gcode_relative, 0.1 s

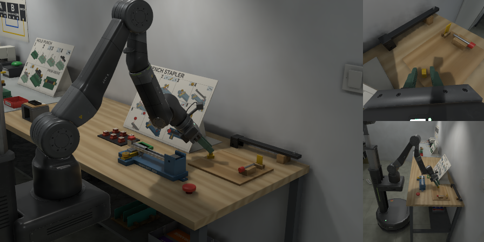R 609 -128 49, 56 -43 -71, -61 -80 0, 33. Base. Camera -596 -1212 668, 67 68 -30, 72 -70 2

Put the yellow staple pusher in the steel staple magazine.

G91 G1 X1.2 Y-0.1 Z-4.7
